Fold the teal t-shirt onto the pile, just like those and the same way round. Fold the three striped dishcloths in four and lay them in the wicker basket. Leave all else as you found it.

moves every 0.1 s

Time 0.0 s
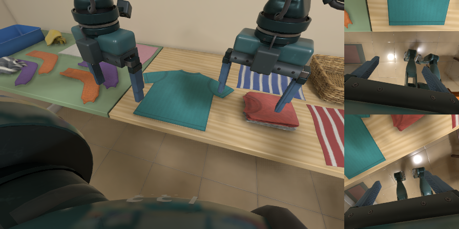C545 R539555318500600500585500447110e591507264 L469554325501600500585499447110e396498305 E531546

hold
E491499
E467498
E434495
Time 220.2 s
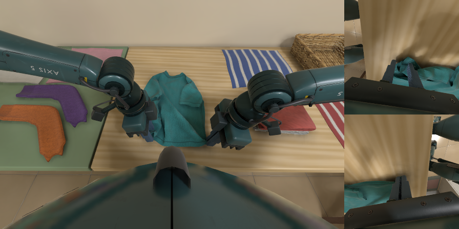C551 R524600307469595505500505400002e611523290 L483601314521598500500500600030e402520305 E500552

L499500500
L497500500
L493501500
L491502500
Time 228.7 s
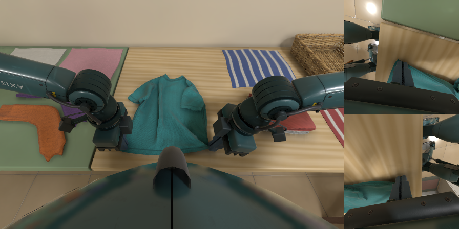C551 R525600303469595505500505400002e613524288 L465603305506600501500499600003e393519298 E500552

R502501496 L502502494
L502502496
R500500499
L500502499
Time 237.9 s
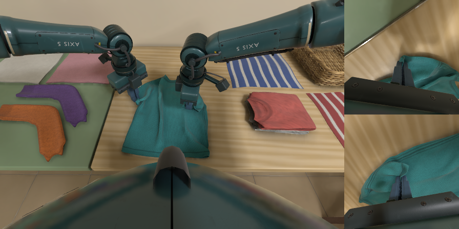C551 R512602342502600509479509403003e576519311 L467603352504600504571494571003e407525309 E500552

L500501500500500500490
L500502500
hold
hold
hold
hold
hold
hold
hold
hold
L500501500
hold
L500502500
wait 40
R501500500499502500500 L500500500
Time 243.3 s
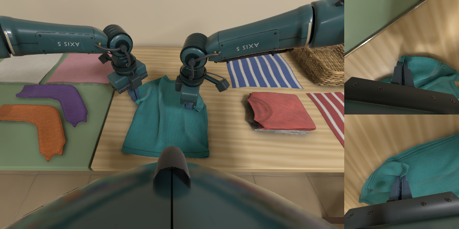C551 R512602342502600509479509403003e576519311 L467603352504600504571494571003e407525309 E500552

R501497500498503500500 L500499500499500501500
R502494501498505500500 L499497500
R502491501498506501500 L499495500499500501500
R502489501497507501500 L499494500499500501500
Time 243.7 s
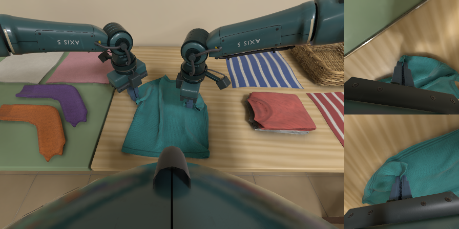C551 R513600342502600506473506404003e577518310 L466602352503600503571496571003e407525308 E500552

R502487501497509501500 L499494500498500502500
R503487501496511501500 L498494500498500502500
R503488501496511501500 L498495500498500502500
R504490501497512501500 L498497500
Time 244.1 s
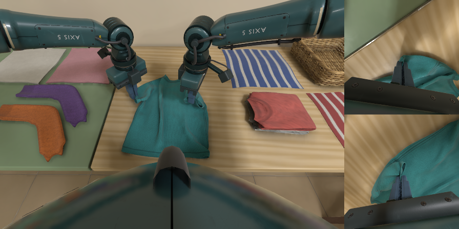C551 R514594343501600501459501409003e578516310 L466599352501600500571499571003e408524309 E500552

R505492502499514500500 L498498500
R506493502500515500500 L498499500
R506494502500514500500 L498499500
R507494502500514500500 L498499500
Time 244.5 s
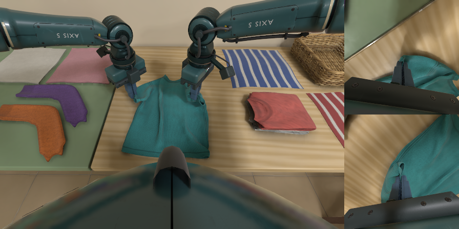C551 R517591344500600500441500419003e580515309 L465599352500600500571500571003e408523309 E500552

R507495502500514500500 L498499500
R507495502500514500500
R507496502500514500500 L498500500
R507497502500514500500 L498500500
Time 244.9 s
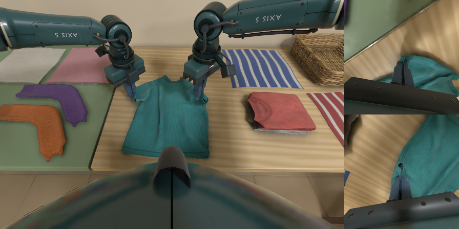C551 R520589345500600500425500433003e582513307 L464598352500600500571500571003e407523308 E500552

R507497502500514500500e503494497 L497499500
R507498502500514500500
R507499502500515499500 L497500500
R508500502500515500500 L497501501
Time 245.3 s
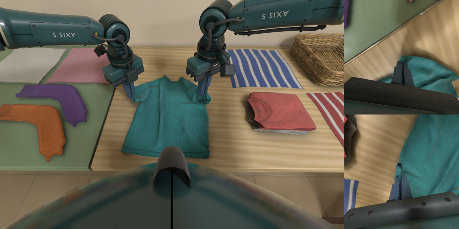C551 R523588345500600500413500451003e583511306 L463598352500600500571500571003e406523308 E500552

R508500503500514500500 L497501501
R508501503500514500500 L497500500
R508502503500514500500 L497500500
R508502503500514500500 L496500500
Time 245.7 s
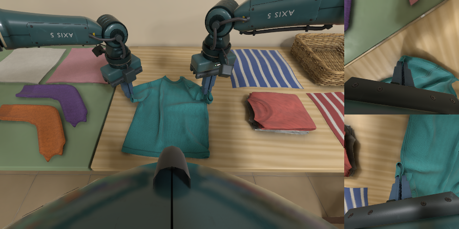C551 R526589346500600500405500470003e585511306 L462598353500600500571500571003e406523308 E500552

R508502503500514500500 L497500500
R508502504500514500500 L497501500
R508503504500514500500 L496501500
R508503503500514499500 L496501500
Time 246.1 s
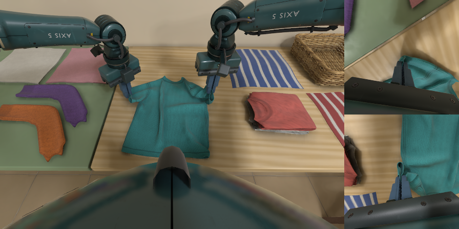C551 R529589348500600500400500490003e587511305 L460598353500600500571500571003e405523307 E500552

R508504503500514499500 L496500500
R508503504500515500500 L496500500
R508504504500515500500 L495500500
R508504503500514500500 L495501500
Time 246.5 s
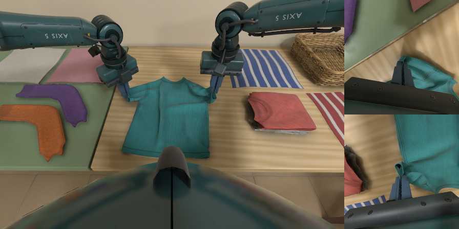C551 R533591349500600499401500512003e588512304 L459599353500600500571500571003e403523306 E500552

R508504503500514500500 L496501500
R509505504500514500500e502499499 L496501500500499501500
R509506504500514500500e501498499 L495501501
R508507504501514500500 L495501501500498500500
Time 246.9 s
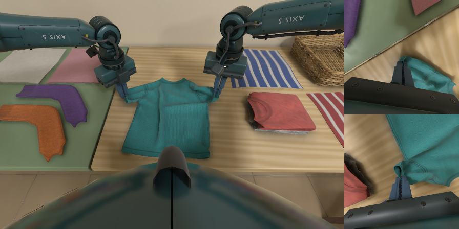C551 R536593351500600499405500532003e589512304 L457599353500600500570500571003e402524306 E500552

R508508503501514500500 L494502500
R507509503500514500500 L495501500
R507509504500513499500 L495501500500499500500
R507508503500511499500 L495502501500498500500
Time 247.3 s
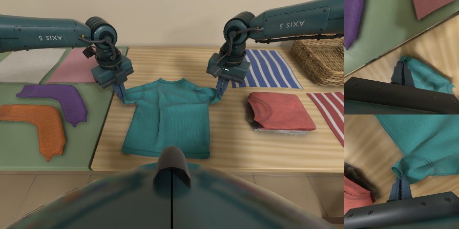C551 R540597352500600500414500551003e589513304 L455600353500600500569500573003e401524305 E500552

R506507503500510500500 L495502500
R505506503500509500500 L496501500
R504506502500507500500 L497501500
R503505501500505500500 L498501500499499500500
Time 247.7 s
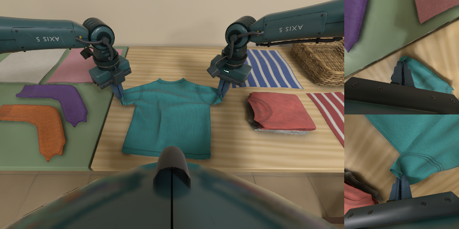C551 R542600353500600500421501561003e590514304 L453600353500600500568500573003e400524305 E500552

R503503501500504500500 L498500500
hold
R500501500500501500500
hold
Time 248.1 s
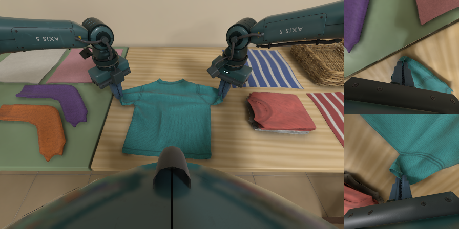C551 R542601354500600500423500564003e590515304 L453600353500600499567500574003e400524305 E500552

R500500500
L500500501
R501499499500501500500 L500501503500501501500
R501500499 L500501505
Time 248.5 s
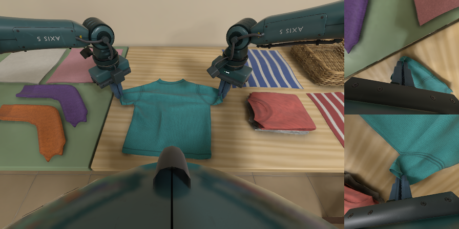C551 R543600354500600500424500565003e590515304 L453600354500600500568501573003e400525305 E500552

R501500499500501500500 L500501506501502500500
R501500498500502500500e505503498 L500500506501503500500
R502500498e507506498 L500500507
R502501498500502500500e506505498 L500500506500502500500
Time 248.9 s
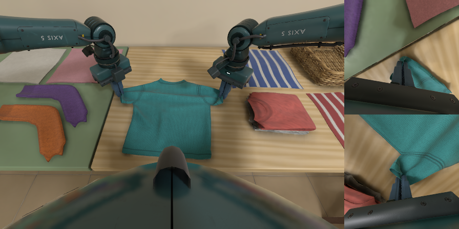C551 R543601353500600500425500567003e592516304 L453601357499600500570500571003e402525306 E500552

Re503503499 L500501504
hold
hold
hold
R502500499500500500507
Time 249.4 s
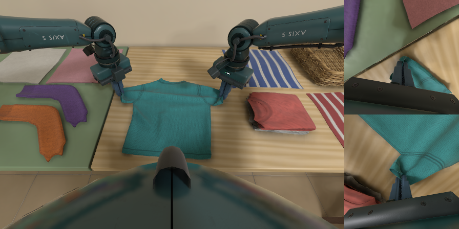C551 R543601353500600500426500567004e592517303 L453601358500600501571500571003e402525306 E500552

R503501498500500500514
R503501498
R503501498500500500507
R503501498
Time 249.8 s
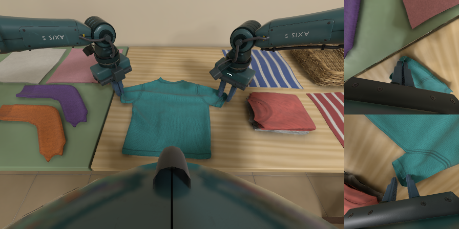C551 R545601352500600500426500567024e594517303 L453601358500600501571500571003e402525306 E500552

R503501497
R505501497
R506500496
R506500495
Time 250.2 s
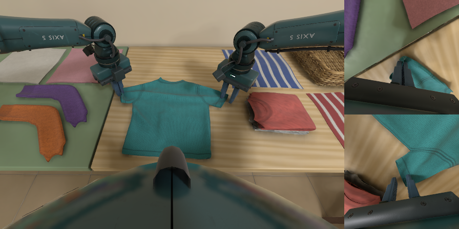C551 R547601350500600500426500567024e595517302 L452601358500600501571500571003e402525306 E500552

R506500495
R506500496
R506499496
R506496495
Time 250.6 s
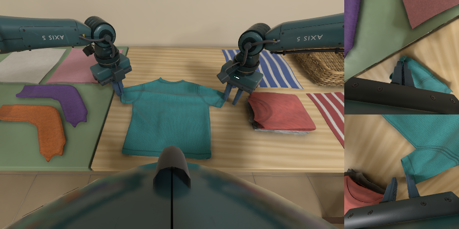C551 R549601348500600500426500567024e598516300 L452601358500600501571500571003e402525306 E500552

R507492495
R506487496
R504483497
R502481498
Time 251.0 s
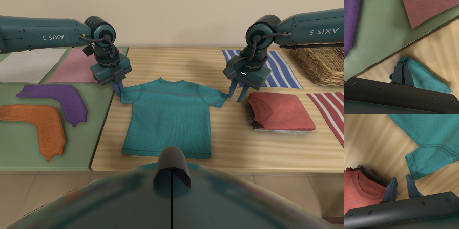C551 R551595347500600500426500567024e601514297 L452601358500600501571500571003e402525306 E500552

R501483498
R501489500
hold
R500500500
